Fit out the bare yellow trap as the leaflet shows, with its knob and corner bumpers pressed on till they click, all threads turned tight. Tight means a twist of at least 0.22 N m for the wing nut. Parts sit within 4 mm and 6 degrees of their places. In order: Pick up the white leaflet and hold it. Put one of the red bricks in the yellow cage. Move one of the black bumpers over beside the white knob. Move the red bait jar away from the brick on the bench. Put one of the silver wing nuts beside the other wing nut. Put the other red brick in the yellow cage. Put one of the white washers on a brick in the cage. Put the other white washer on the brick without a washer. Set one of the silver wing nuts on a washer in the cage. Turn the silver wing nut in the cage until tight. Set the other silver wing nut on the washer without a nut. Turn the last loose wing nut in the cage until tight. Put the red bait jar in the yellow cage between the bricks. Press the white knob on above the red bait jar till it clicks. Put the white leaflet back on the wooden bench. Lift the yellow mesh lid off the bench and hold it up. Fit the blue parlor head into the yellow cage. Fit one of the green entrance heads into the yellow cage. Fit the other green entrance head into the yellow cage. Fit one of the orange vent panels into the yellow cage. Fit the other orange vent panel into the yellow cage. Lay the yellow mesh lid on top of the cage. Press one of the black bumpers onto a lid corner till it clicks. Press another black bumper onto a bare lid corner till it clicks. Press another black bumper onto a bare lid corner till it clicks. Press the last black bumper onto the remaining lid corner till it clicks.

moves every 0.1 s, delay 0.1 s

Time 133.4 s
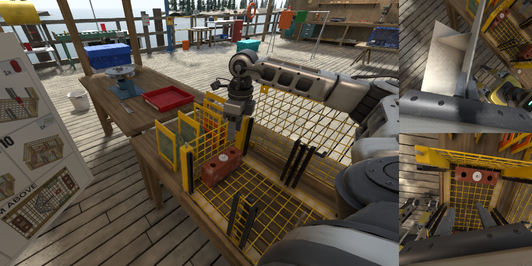C537 R527585362501600499549500587050e587539323 L423518269510594533596499472003e386508201 E460536

B478500500
B469500501
B460500501
B453500501
B447500501
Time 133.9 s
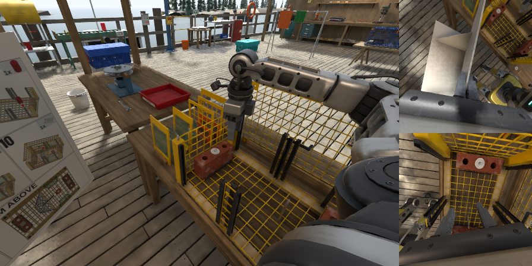C537 R527585362501600499549500587050e586539325 L423518269510594532596499472003e385508203 E460536

B441500501
B437500501
B434500501
B431500501
B430500501
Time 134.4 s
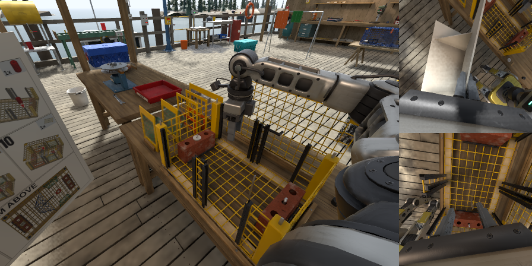C537 R527585362501600499549500587050e587539323 L423518269510594533596499472003e386508201 E460536

B431500501
B433500501
B436500501
B440500501
B445500501
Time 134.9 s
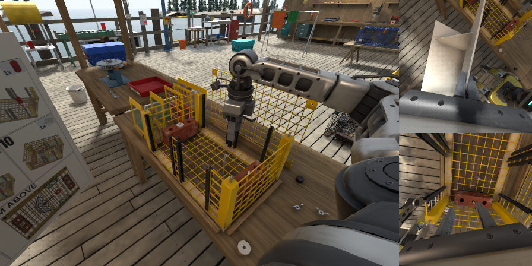C537 R527585362501600500549500587050e585539326 L423518269510594533596500472003e384508204 E460536

B451500501
B458500501
B466500501
B474500501
B483500500
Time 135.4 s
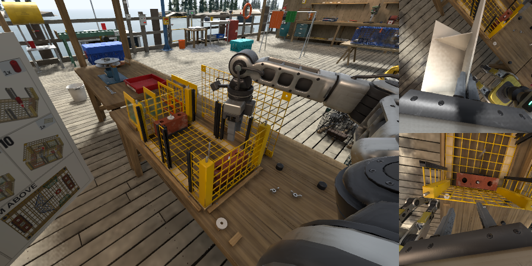C536 R527584362501600500549500587050e586539324 L423518269510594533596500472003e385508203 E460536

hold
hold
hold
hold
hold
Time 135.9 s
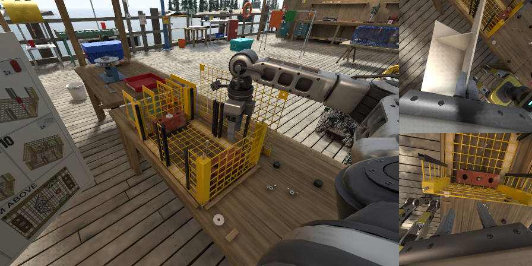C537 R527585362501600499549500587050e587539323 L423518269510594533596499472003e386508201 E460536

hold
hold
R499505490500494500500
R498512478500487500500
R497520467500481500500
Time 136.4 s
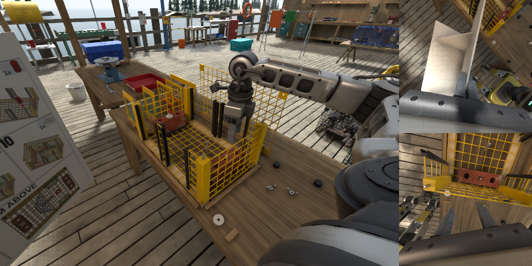C537 R527586359501600500543500590050e588539322 L423518269510594533596499472003e386508201 E460536

R495527461500476500500
R495538462500475500500
R495547467500477501500
R495552472499477501500
R493554475499476500500
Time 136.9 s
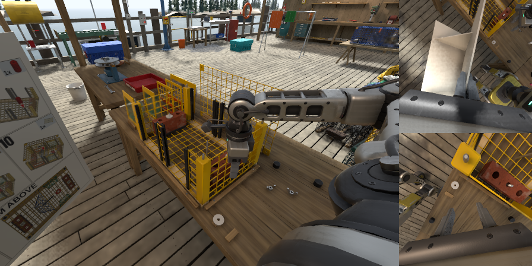C537 R524609339501600500497500600050e592539319 L423518269510594533596500472003e386508201 E460536

R490555479500473500500
R488555483500471501500
R487551487500471501500
R487545490500472500500
R490534494500478500500
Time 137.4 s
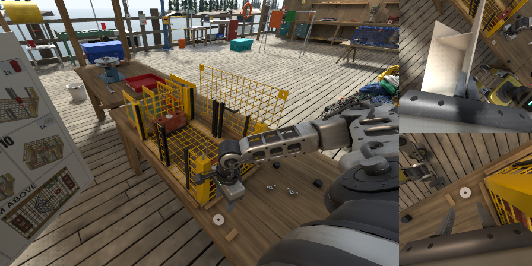C537 R519635330500600500452501588050e585550322 L423518269510594533596500472003e386508201 E460536

R493522496500485500500
R496511498501492501500
hold
R501500500500500500500
hold
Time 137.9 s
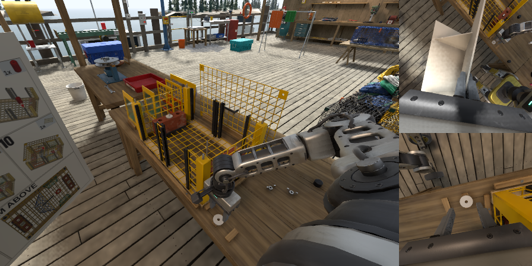C537 R516643329500600500436500576050e581557324 L423518269510594533596500472003e386508201 E460536

hold
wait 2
R501511502500501500500
R502522503e493507502
R502527503
R501525503
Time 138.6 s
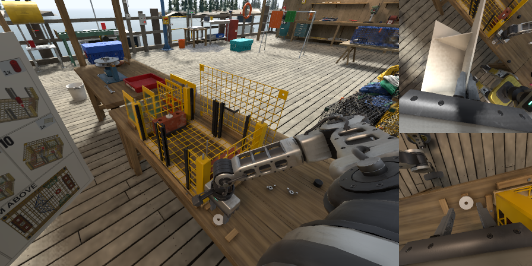C537 R517649330500600500436500577050e579558324 L423518269510594533596499472003e386508201 E460536

R501522500
R500518500
R499510500
hold
R500500500
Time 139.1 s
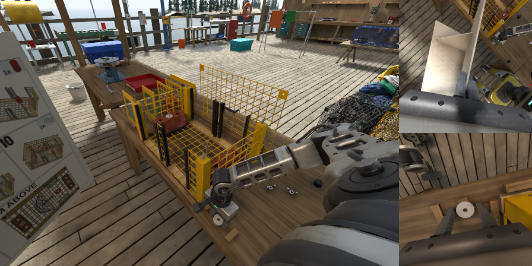C537 R517658330500600500436500577050e576563324 L423518269510594533596500472003e386508201 E460536

R500500500500500500496
hold
hold
R500500500500500500496
hold
R500500500500500500496
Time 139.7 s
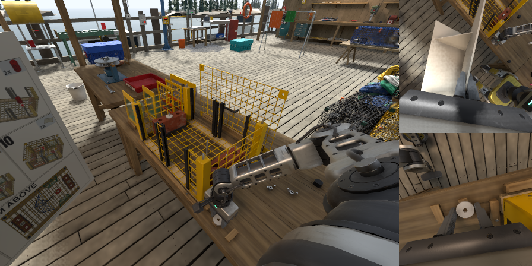C537 R517658330500600500436500577042e576563324 L423518269510594533596500472003e386508201 E460536

hold
R500500500500500500496
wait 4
R501487500500501500500
R502473500500504500500
R506458501500515500500
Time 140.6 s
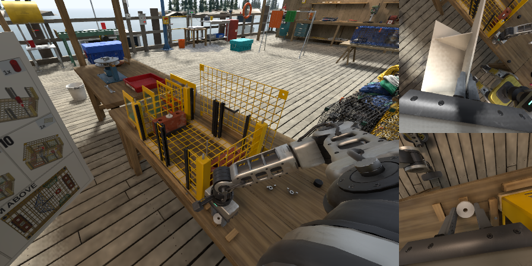C537 R517653330500600500438500579039e578560324 L423518269510594533596499472003e386508201 E460536

R511449503500527500500
R515443504500535500500
R516440506500538500500
R513439512499536500500
R509440519499532500500
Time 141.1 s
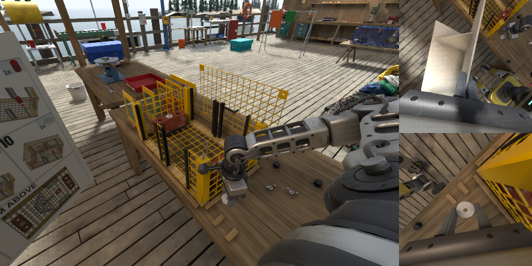C537 R524622334500600500494500600039e590542320 L423518269510594533596500472003e386508201 E460536

R506441524500527499500
R504443528500523499500
R503451537500523500500
R503461546500524500500
R503477556500526500500
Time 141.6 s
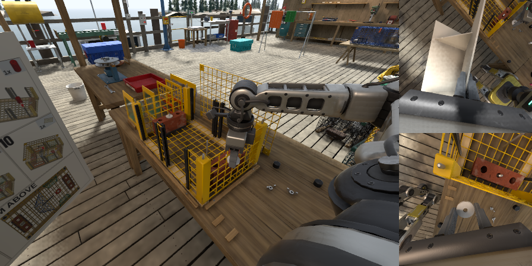C537 R526594351500600500539500592039e591538320 L423518269510594533596500472003e386508201 E460536

R504493561500528500500
R504506562500528500500e473515519
R504517557501525500500e472512518
R503532538501517500500e480513511
R502544517501508500500
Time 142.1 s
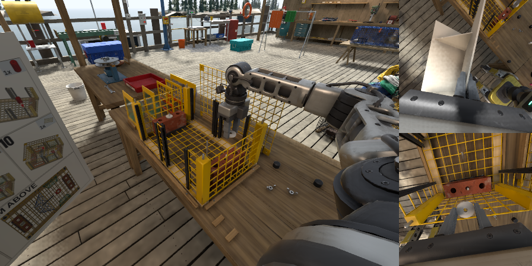C537 R528599380500600499576501565039e578546328 L423518269510594533596500472003e386508201 E460536

R501541505
R500529501
R500515501
R500505500
hold
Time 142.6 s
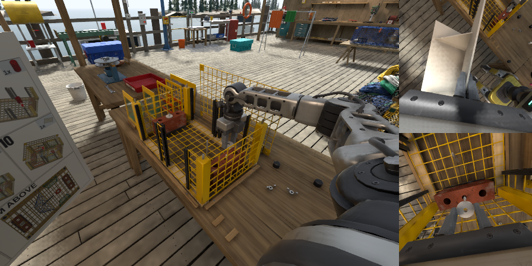C537 R528612381500600500577500564039e577549328 L423518269510594533596499472003e386508201 E460536

hold
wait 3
R500508500
R499516501500500499500
R499521501
R499522500
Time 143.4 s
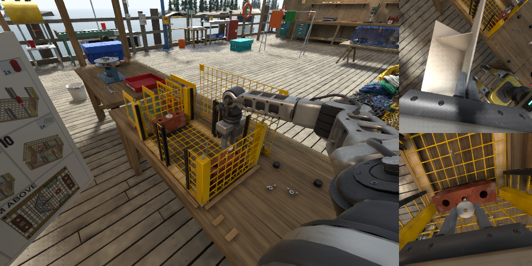C537 R528617381501600500577500564039e576551329 L423518269510594533596500472003e386508201 E460536

R499519500
R499514500
R500508500
hold
hold
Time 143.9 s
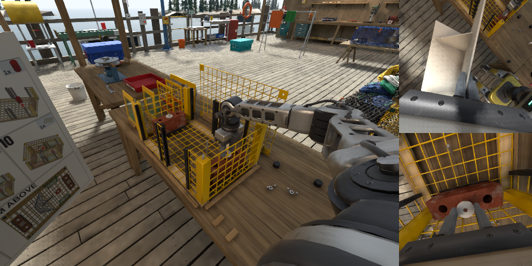C537 R528624381501600500577500564039e574554329 L423518269510594533596500472003e386508201 E460536

hold
R500501500
R500503500
R500505500
R500506500
R500506500
R500506500
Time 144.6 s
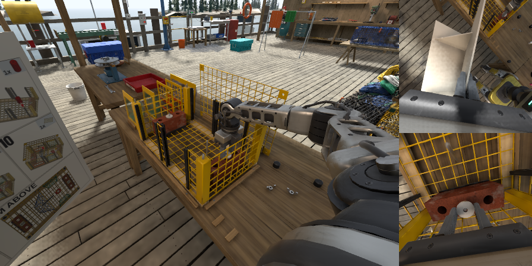C537 R528626381501600500577500564039e573554329 L423518269510594533596499472003e386508201 E460536

R500505500
R500505500
R500504500500500500511
hold
hold
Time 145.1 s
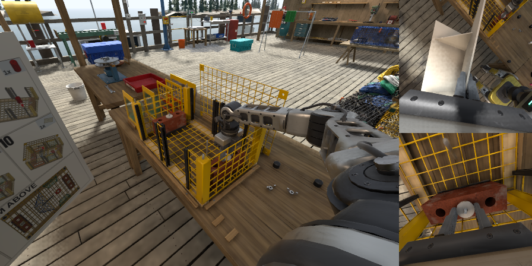C537 R528629381501600500577500564041e573556329 L423518269510594533596500472003e386508201 E460536

R500500500
hold
hold
R500487500
R501472500
R503456500500499499500
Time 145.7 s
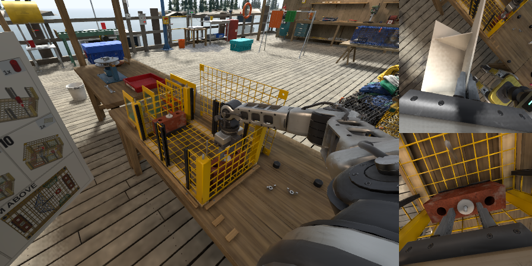C537 R527626381501600500577500564050e573555329 L423518269510594533596499472003e386508201 E460536

R506447498
R511441496500499499500
R518441494499498498500
R529448491499496497500
R539460488498495496500
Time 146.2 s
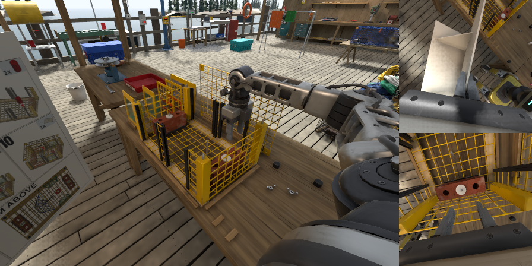C537 R536594379504600500574497567050e583543326 L423518269510594533596499472003e386508201 E460536

R551480485497494495500
R557500482496493494496
R558519482495493494500
R555531483495493495496
R553536483495493496500
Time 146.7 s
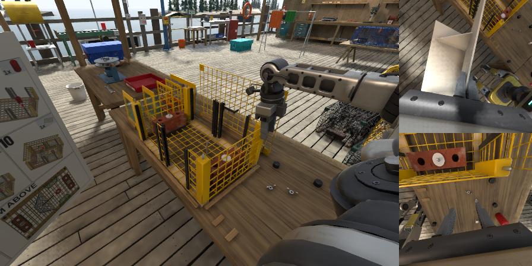C537 R565596370514599494565496576042e597532314 L423518269510594533596499472003e386508201 E460536

R553536483494494496496
R553536484494494496500
R550538485495494496500
R535547489497496497500
R519556494498498499500
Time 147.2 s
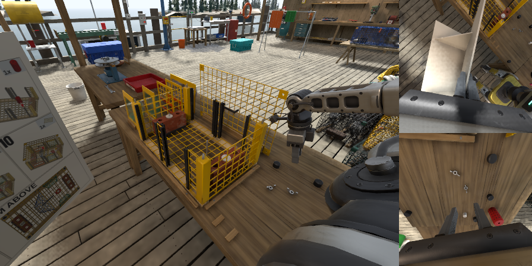C537 R590614362521597487557499582038e600528309 L423518269510594533596499472003e386508201 E460536

R507559498
R502555500500500500497
R499542500501500500497
R499528500
R500514500
